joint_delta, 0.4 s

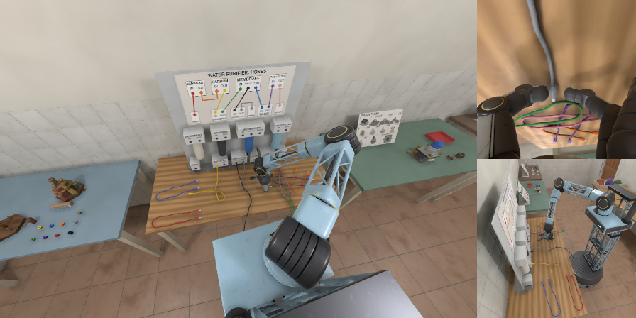R joints 55 84 46 112 70 -63 -96, 564 -203 817, -4 -29 -96, 94 -32 6, 24, tips 0 -25 158, 30 125 157, 0 22 160, -30 125 157. Torso joints 740. Base. Head -16 50. Camera 15 182 1887, 62 -18 -77, -28 -96 0

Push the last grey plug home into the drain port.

R496514492489487506505501t500500500i500499500m500500500r500499500 B500500500
